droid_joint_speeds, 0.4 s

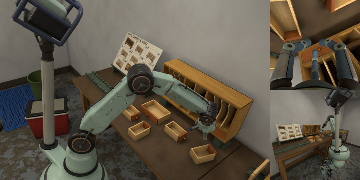R joints 44 27 88 41 47 -97, 493 -355 127, 47 8 -88, 77 45 45, 27, tips 0 -22 147, 19 11 146, -19 11 146. Torso joints 230. Base. Camera -397 -597 943, 63 53 -57, 68 -73 6

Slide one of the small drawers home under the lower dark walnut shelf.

[0.03, 0.21, -0.43, -0.45, 0.44, -0.48, 0.81, 0.000, 0.000, 0.000, 0.000, 0.000, 0.000, 0.000, 0.000, 0.000, 0.000, 0.000, 0.000, 0.000]
